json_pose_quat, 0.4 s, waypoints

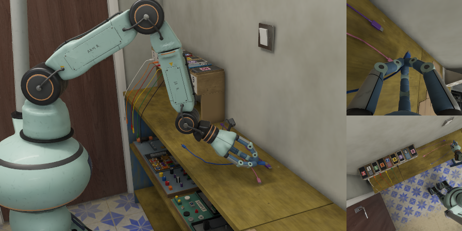R 538 -304 837, 69 -47 -55, -27 -87 41, 0, tips 0 -7 148, 6 3 146, -7 5 148. Base. Camera -148 -1227 1460, 38 85 -37, 90 -43 -5
{"arm": {"position": [0.538, -0.304, 0.837], "rotation": [0.252, 0.880, -0.037, 0.400], "gripper": 0.000, "thumb": [0.000, -0.007, 0.148], "index": [0.006, 0.003, 0.146], "middle": [-0.007, 0.005, 0.148]}, "base": [0.000, 0.000, 0.000]}

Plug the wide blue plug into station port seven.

{"arm": {"position": [0.501, -0.281, 0.984], "rotation": [0.225, 0.872, 0.025, 0.435], "thumb": [0.000, 0.000, 0.144], "index": [-0.001, -0.001, 0.143], "middle": [0.002, -0.002, 0.143]}}
